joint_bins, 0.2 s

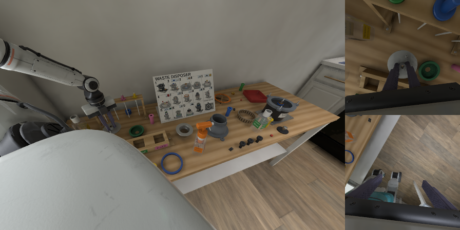R joints 139 52 -103 121 -51 97 -112, 312 -202 355, 0 0 -100, 0 -100 0, 128. L joints 25 123 -71 107 114 -45 71, 195 605 87, 1 1 -100, 100 0 1, 23. Torso joints 365. Base. Head 45 42. Camera 129 59 561, 53 52 -67, 71 -71 0

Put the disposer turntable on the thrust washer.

128 128 128 128 128 128 128 255 129 132 149 133 128 110 122 0 128 128 128 128 128 128
